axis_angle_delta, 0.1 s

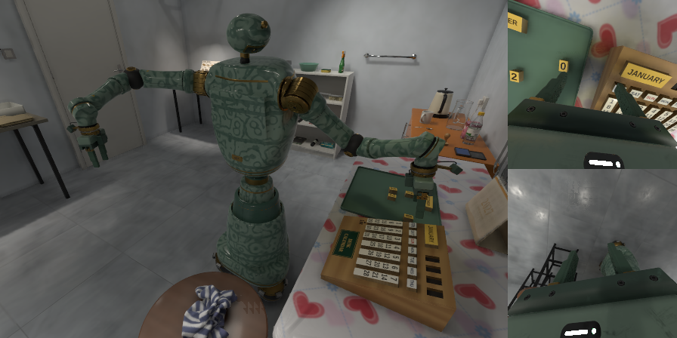R 531 -412 924, 0 0 -100, -81 -58 0, 55. L 60 688 872, -1 17 -99, 99 14 1, 88. Base. Camera 899 615 1369, -72 -50 -48, -57 82 -1

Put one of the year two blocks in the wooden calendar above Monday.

right position: 0.0 0.0 0.0
left position: -5.3 -1.8 -1.0; rotation: -0.86 -0.07 0.51 3.0; gripper: 8.1
